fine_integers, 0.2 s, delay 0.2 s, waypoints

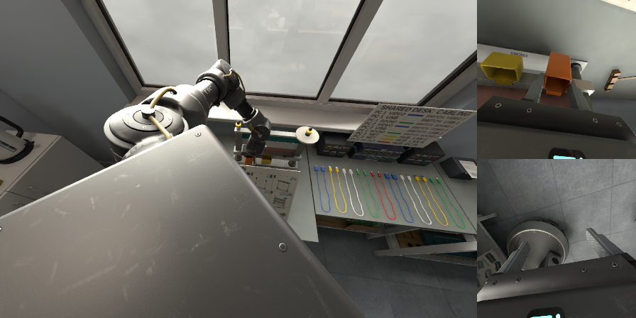R 59 -402 654, 0 0 -100, -71 -71 1, 110. L 437 436 870, 16 32 -93, -73 67 10, 44. Base. Head 55 57. Camera 90 57 1610, 32 45 -83, 82 -58 0
5922,-40176,65383,28987,-11999,-46,11000,43681,43650,87038,-11204,26150,3371,4405,0,0,0,9575,9879

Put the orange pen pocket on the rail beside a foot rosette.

5852,-40156,65430,29008,-11920,-45,11000,43614,44495,87151,-11211,26174,3365,3838,1,2,-2,9567,9876
